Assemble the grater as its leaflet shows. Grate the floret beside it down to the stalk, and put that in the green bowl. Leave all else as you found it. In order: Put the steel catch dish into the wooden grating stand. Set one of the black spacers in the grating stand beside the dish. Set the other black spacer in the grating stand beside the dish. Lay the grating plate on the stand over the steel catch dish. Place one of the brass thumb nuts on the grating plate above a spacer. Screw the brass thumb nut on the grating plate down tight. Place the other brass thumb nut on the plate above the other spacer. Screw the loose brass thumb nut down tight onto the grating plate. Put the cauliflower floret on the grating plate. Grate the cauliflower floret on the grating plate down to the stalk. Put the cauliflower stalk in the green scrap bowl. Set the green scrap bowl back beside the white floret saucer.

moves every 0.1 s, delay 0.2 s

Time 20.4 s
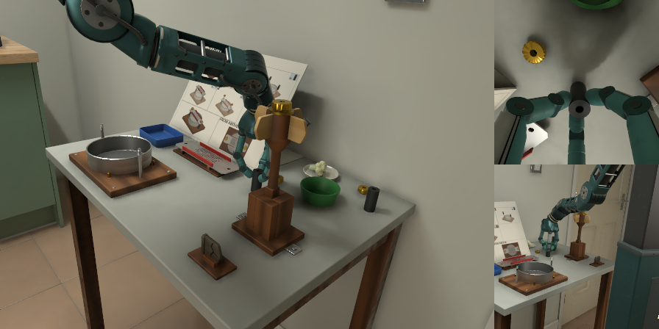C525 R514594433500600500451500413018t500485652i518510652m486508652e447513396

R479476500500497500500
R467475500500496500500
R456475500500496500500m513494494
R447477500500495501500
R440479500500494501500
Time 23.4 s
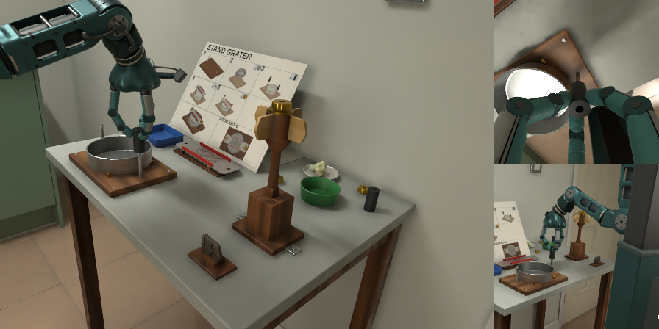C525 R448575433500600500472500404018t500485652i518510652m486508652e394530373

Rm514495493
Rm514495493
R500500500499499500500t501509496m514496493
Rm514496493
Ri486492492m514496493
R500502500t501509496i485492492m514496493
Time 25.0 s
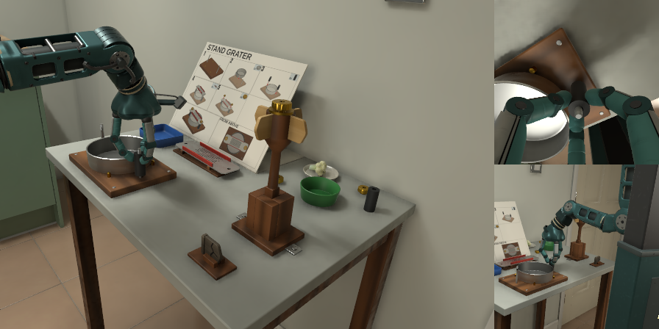C525 R448590433500600499473499404018t500485652i517510652m486508652e394530372

R501501500t500499500i499500500m500500501
Ri501500500m499500500
Rt500498500i501501500m499501500
Ri502501499m499501499
Rt500497500i502501500m498501500
R500500500t500492500i506504500m493504500
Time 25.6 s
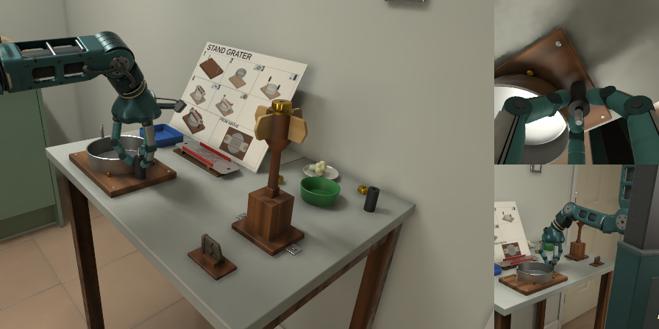C525 R448591433500600500473500404022t500483652i519511652m484509653e394530372

Rt500492500i505503501
Ri502501501
hold
Ri499499500
hold
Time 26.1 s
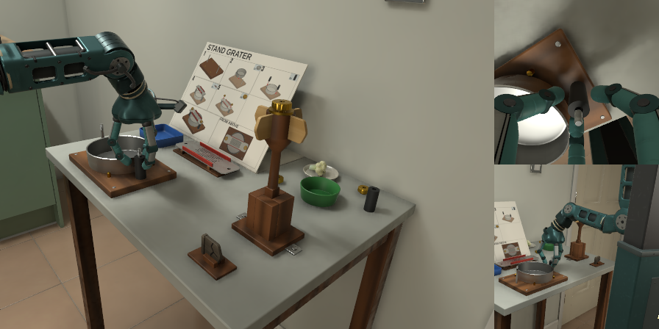C525 R448591433500600500473500404037t500474652i524514653m477513653e394530372

hold
R500497500
R500492500
R501485499500501500500
R503479499t500497500i502501500m498501500
R510475496500504500500t500495500i503502500m496502500
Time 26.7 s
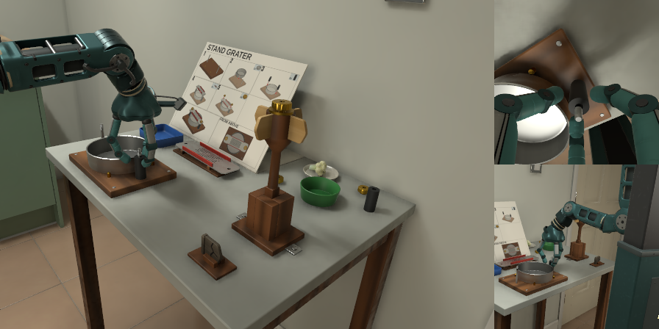C525 R448589433500600500473500404037t500474652i523513653m477513653e394530372

R518475494500506500500t500496500
R527481490500509500500
R532489488500511500500
R533499488500512500500
R530506489500510500500
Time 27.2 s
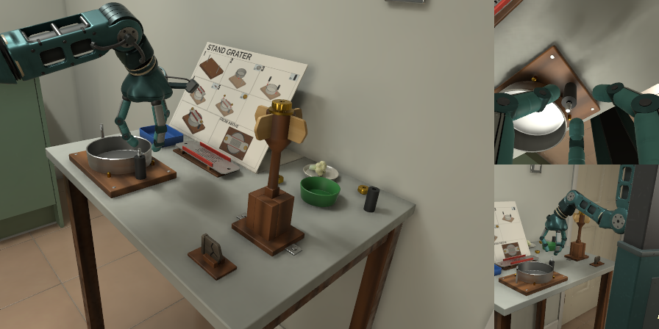C525 R458578429500600500461500408045t500469653i526515653m473515653e397530376

R522509492500507500500
R513508495499505499500
R506505497
hold
R500500500500500500500
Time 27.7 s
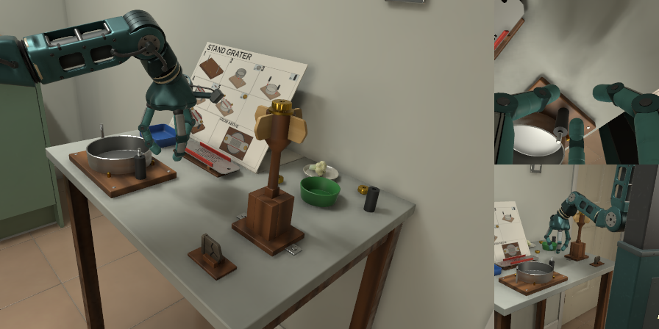C525 R468581425500600500450500413045t500469653i526515653m473515653e401530379

hold
hold
B507500500
B520500500
B536500500
B549500499
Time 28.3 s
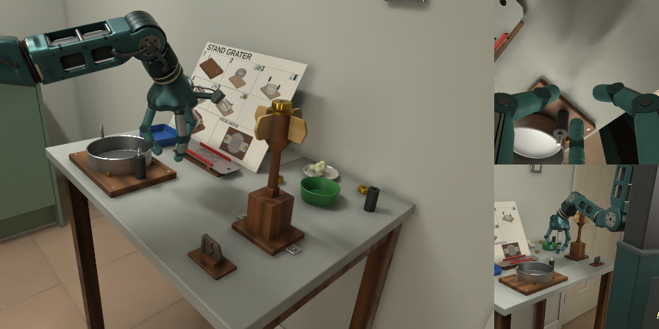C525 R470581426501600500450500413045t500469652i526515653m473515653e404530380

B558500499
B563500499
B564500500
B561500500
B554500500
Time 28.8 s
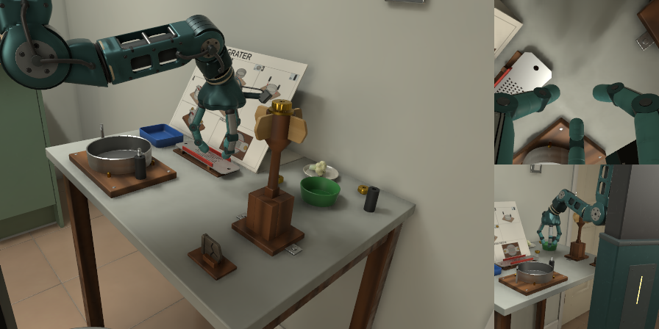C525 R495581435500600500450500413045t500469652i526515653m473515653e425530387

B544500499
B530500499
B516500500
hold
hold
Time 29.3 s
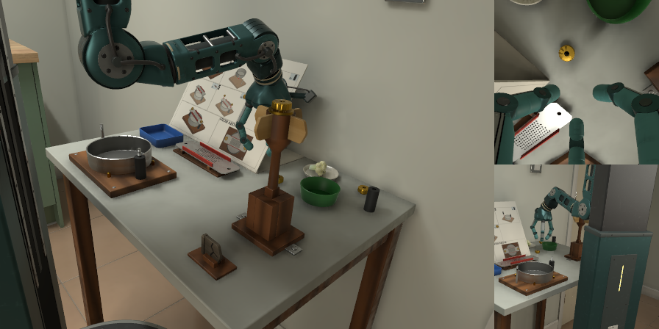C525 R518582443499600499450499414045t500469653i526515653m473515653e449530396

hold
hold
hold
hold
hold
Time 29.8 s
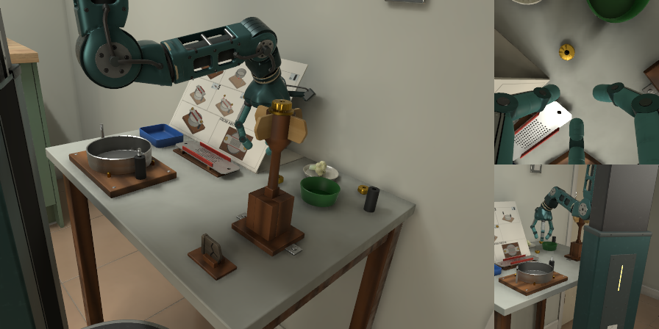C525 R517581442500600500450500413045t500469652i526515653m473515653e450530396

hold
R504500497500501500500
R512501495500503500500
R525502492500506500500
R535502488500509500500
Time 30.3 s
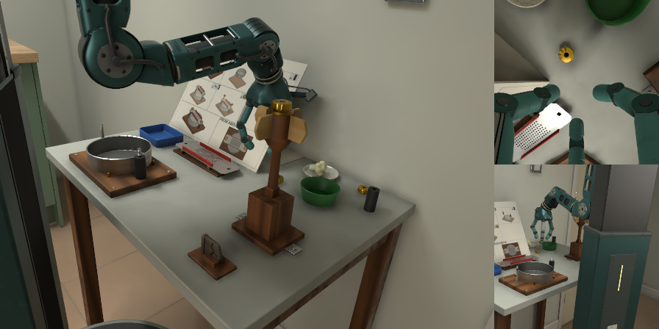C525 R518581442500600500449500414045t500469653i526515653m473515653e451530396

R548503483500512500500
R556504478500514500500
R562504476500515499500
R565503475500516499500
R564503476500516499500
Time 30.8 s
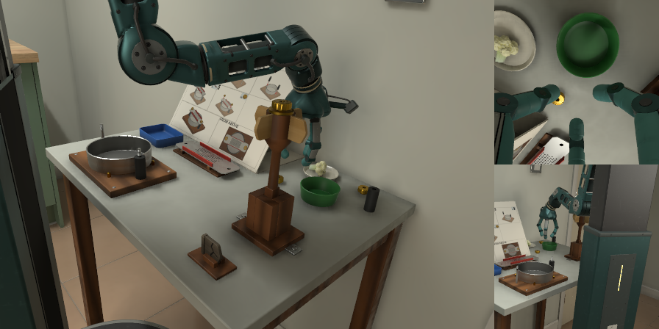C525 R543583433500600500432500427045t500469652i526515653m473515653e468527401

R561503477500515499500
R552503480500512499500
R542502484500510499500
R528502490500507499500
R517501494499505499500
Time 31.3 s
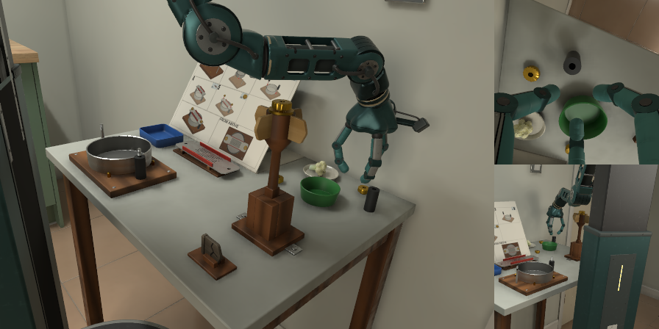C525 R570585423500600500417500444045t500469653i526515653m473515653e489519402

R508501497
hold
R500500500500500500500
hold
hold
R499503501
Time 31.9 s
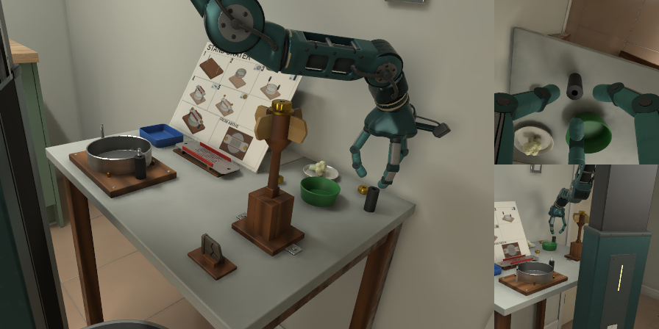C525 R577585420500600500414500449045t500469653i526515653m473515653e498514402

R499506502
R499511502
R501515502
R500518501
R500517501
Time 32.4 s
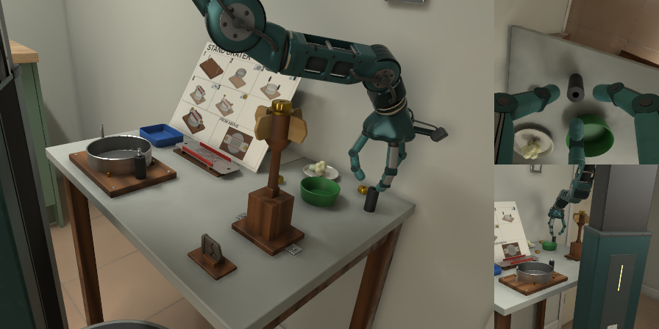C525 R577589421500600500414500449045t500469652i526515653m473515653e499513403

R500514501
R500508500
R500504500
hold
R500500500
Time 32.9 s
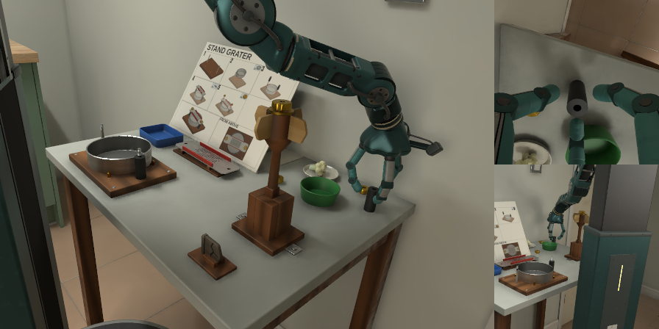C525 R577595421500600500414500449045t500469653i526515653m473515653e502511403

hold
Rt500505500i495497500m505497500
hold
Rt500505500i495497500m505497500
Rt500505500i495497500m505497500
Rt500505500i495497500m505497500
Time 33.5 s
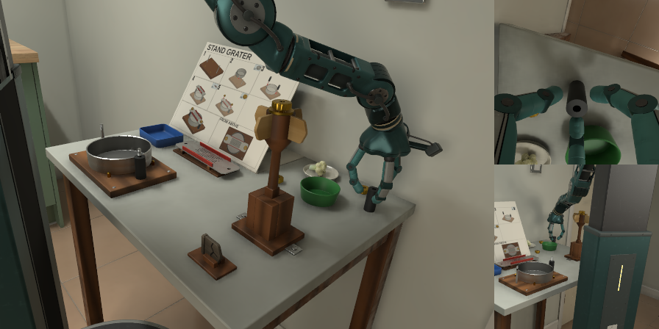C525 R577595421500600500414500449036t500474652i522513653m477513653e502511403

Rt500505500i495497500m505497500
Rt500505500i495497500m505497500
Rt500505500i495497500m505497500
Rt500501500i499499500m505497500
Rt500503498i495497497m505497497
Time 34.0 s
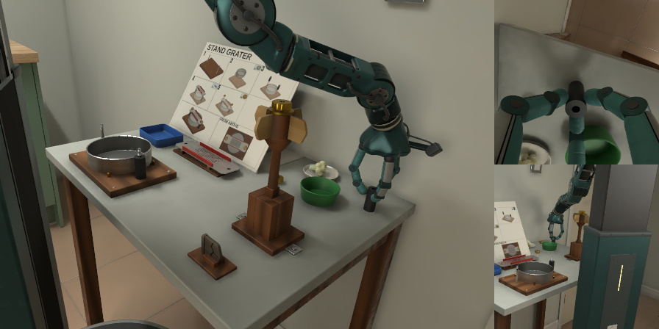C525 R577595421500600500414500449022t500481653i516509653m484509653e502511403

Rt500508496i490494494m510494494
Rt500511495i487492492m512493492
Rt500508497i490494495m509495495
hold
hold
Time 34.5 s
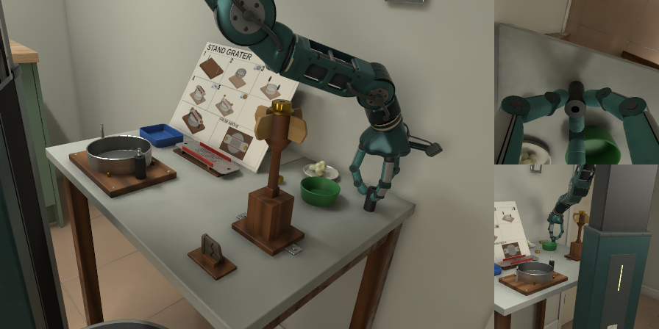C525 R577595421500600500414500449018t500481652i515508652m486508652e502511403

R500496500t500509496i490494495m509494495
R499491500
R496486503501498500500i490493495m510494495
R490482506501496500500i489493494
R479479511500493500500i489493494
R468479517499490500500t500510496i488492494m511493494
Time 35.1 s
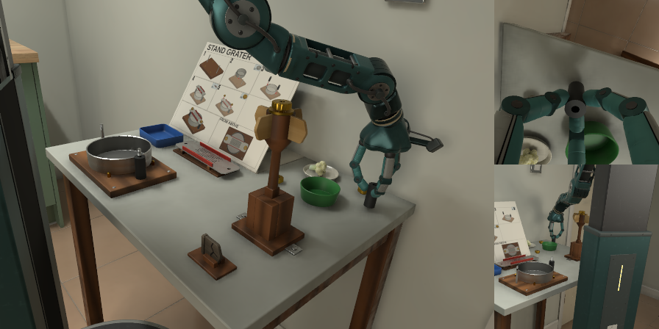C525 R576591422500600501415501448019t500481652i515508652m485508652e497515403

R455483524500485501500t500511495i487491493m512492493
R446486529500481501500i487491493m513492493
R438490531500479501500i487491493
R435491531500478500500i487491493m512492493
R433492530500478501500i487491493m512492493
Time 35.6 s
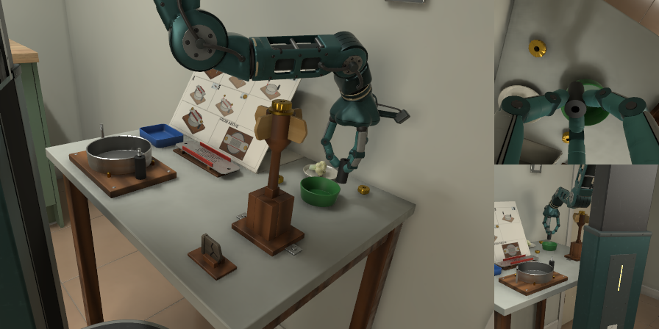C525 R555582433500600500430500429018t500481652i514508652m486508652e476525403

R432491528500477501500i487491493m512492493
R431491525501477501500i487491493m512492493
R430492523501477501500i487491493m512492493
R430492522500477501500i487491493m512492494
R430492522500477501500i487491493m512492494
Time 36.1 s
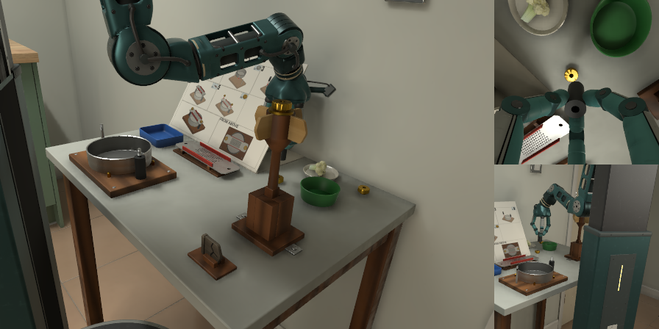C525 R520578446501600500462500407018t500481652i514508652m486508652e454530398

R430492522501477501500t500512495i487491493m512492494
R430492521501478501500i488491493m512492493
R429491521500478501500i488491493m512492493
R429491521500477501500t500511495i487490493m512491493
R429492520501477501500i487490493m512492493
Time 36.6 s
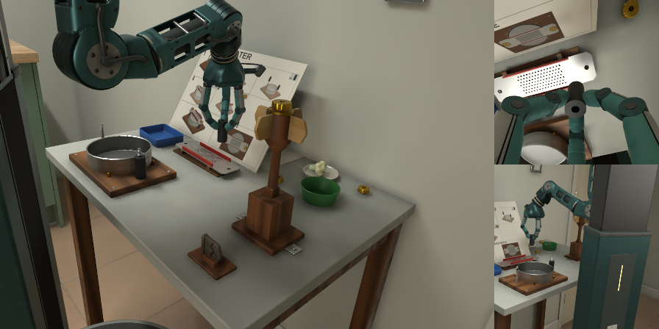C525 R488574455501600500497500400018t500482652i514508652m486508652e444530390

R428492518501477501500i488490493m512491493
R427492515500477502500i488490492m512491493
R427492512500478502500i488490492m512491493
R428492510500479501500i488490492m512491493
R431492508501479501500i488490493m512491493
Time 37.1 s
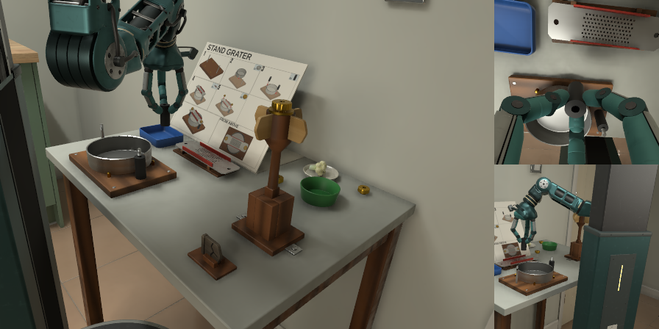C525 R452569464501600500536499407018t500481652i514508653m486508652e447529385

R440493507500482501500i488490493m512491493
R451494505500485502500i488490493m512491493
R465496504500490502500i488490493m512491493
R478498503500493501500i488490493m512491493
R489499502i488490493m512491493
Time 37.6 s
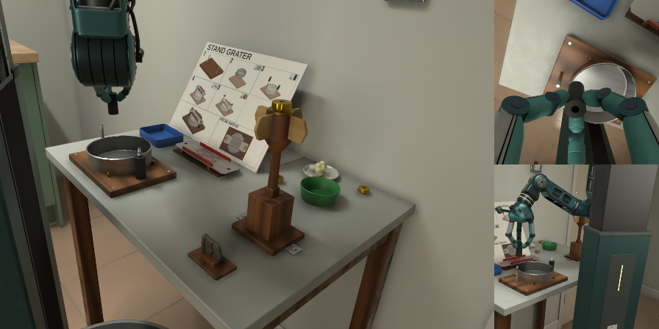C525 R421565467501600500565499424018t500481652i514508652m486508652e449530394

Ri488490493m512491493
Ri488490493m512491493
R500500500500500501500i488490493m511491493
R500500500i488490493m511491493
Ri488490493m511491493
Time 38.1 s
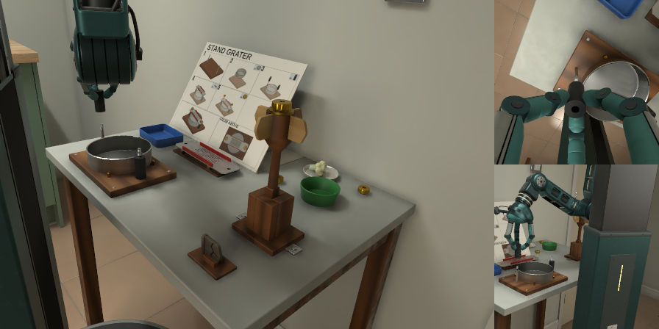C525 R415565468500600500569500428018t500481652i514508652m486508652e448530397

Ri488490493m511491493
R500503500i489489493m511491493
R500507500i489489493m511491494
R500513499i489489493m511491494
R500517499i489489493m511491494
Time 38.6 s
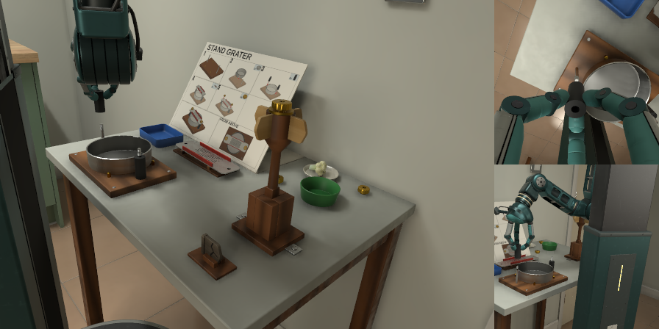C525 R415566468500600500569500428018t500481652i514508652m486508652e448530397

R500517499t500512494i489489493m511491493
R500514499i489489493m511491493
R500511500i489489493m511491493
R500509500i489489493m511491494
R500506500i489489493m511491494
